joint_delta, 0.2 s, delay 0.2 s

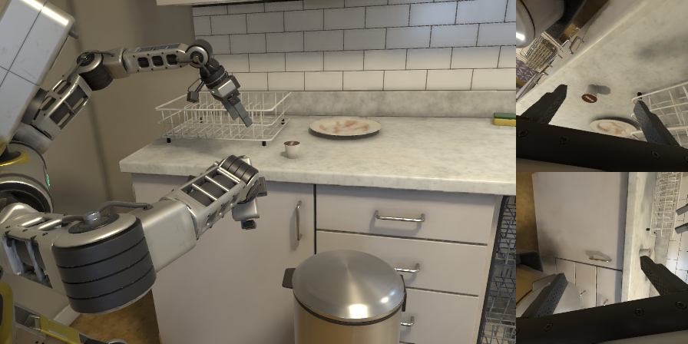R joints 127 69 -125 115 -50 32 -131, 474 -171 961, 43 72 -55, 18 52 83, 110. L joints 130 19 -123 64 -62 68 -149, 620 138 1051, 47 -8 -88, 11 99 -3, 101. Torso joints 278. Camera 129 -885 1322, 43 83 -36, 87 -48 -5

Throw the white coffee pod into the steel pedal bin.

R351542464548465212464500 L445498504511394354535497
